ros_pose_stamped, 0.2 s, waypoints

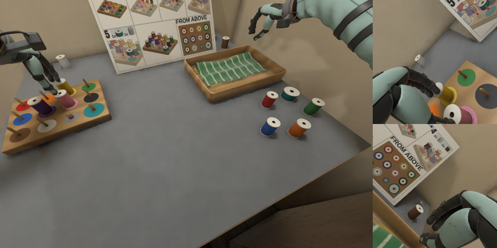R 850 -235 107, 34 14 -93, 85 38 37, 14, tips 13 26 104, 17 53 105, 4 53 105. L 603 337 86, -1 -1 -100, -89 -45 1, 45, tips 13 -12 105, 18 -66 105, 3 -73 105. Base. Head 0 28. Camera 305 0 314, 60 0 -80, 0 -100 0
right_pose: {position: {x: 0.8499, y: -0.2346, z: 0.1071}, orientation: {x: 0.537, y: 0.822, z: 0.156, w: 0.106}}
right_gripper: {position: 0.0143}
right_thumb: {thumb_x: 0.0128, thumb_y: 0.0258, thumb_z: 0.1042}
right_index: {index_x: 0.0173, index_y: 0.0529, index_z: 0.1051}
right_middle: {middle_x: 0.0038, middle_y: 0.0527, middle_z: 0.1050}
left_pose: {position: {x: 0.6029, y: 0.3373, z: 0.0860}, orientation: {x: 0.851, y: -0.526, z: 0.000, w: 0.006}}
left_gripper: {position: 0.0454}
left_thumb: {thumb_x: 0.0129, thumb_y: -0.0115, thumb_z: 0.1049}
left_index: {index_x: 0.0178, index_y: -0.0663, index_z: 0.1052}
left_middle: {middle_x: 0.0034, middle_y: -0.0726, middle_z: 0.1055}
base: {forward: 0.0000, left: 0.0000, turn_left: 0.000}
head: {pan: 0.000, tilt: 0.489}

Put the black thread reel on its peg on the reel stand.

right_pose: {position: {x: 0.8497, y: -0.2346, z: 0.1075}, orientation: {x: 0.537, y: 0.822, z: 0.156, w: 0.106}}
right_thumb: {thumb_x: 0.0128, thumb_y: 0.0258, thumb_z: 0.1040}
right_index: {index_x: 0.0174, index_y: 0.0527, index_z: 0.1051}
right_middle: {middle_x: 0.0041, middle_y: 0.0528, middle_z: 0.1051}
left_pose: {position: {x: 0.6296, y: 0.3668, z: 0.0933}, orientation: {x: 0.876, y: -0.480, z: 0.035, w: 0.021}}
left_gripper: {position: 0.0426}
left_thumb: {thumb_x: 0.0130, thumb_y: -0.0107, thumb_z: 0.1049}
left_index: {index_x: 0.0178, index_y: -0.0664, index_z: 0.1052}
left_middle: {middle_x: 0.0034, middle_y: -0.0666, middle_z: 0.1055}
base: {forward: 0.0000, left: -0.0001, turn_left: 0.000}
